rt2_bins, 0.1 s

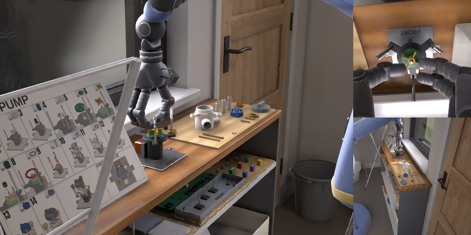R 650 208 960, 0 0 -100, 9 100 0, 19, tips 0 -22 159, 15 20 161, -15 20 160. Camera -175 1274 1427, 54 -78 -32, -82 -57 0

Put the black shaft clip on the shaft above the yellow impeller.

0 128 128 137 128 128 128 222 128 128 128 128 128 128 128 128 128
